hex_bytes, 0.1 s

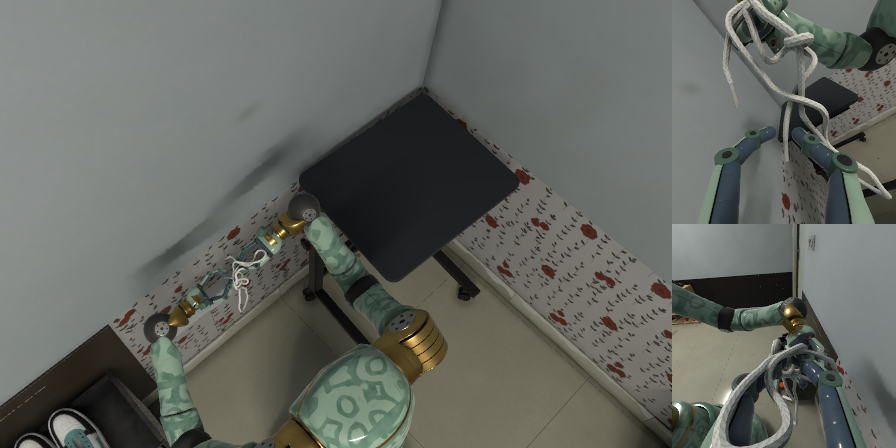R -146 1227 546, -72 31 -62, -66 0 75, 0, tips 0 0 97, 0 6 98. L -185 1299 553, 73 3 68, 51 64 -57, 12, tips 0 12 96, 0 -11 97. Camera 2291, 3 88 47, 100 -4 0

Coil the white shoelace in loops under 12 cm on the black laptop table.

800800800800800800FFF800800800800800800800800800800800800F338007D6801800821801
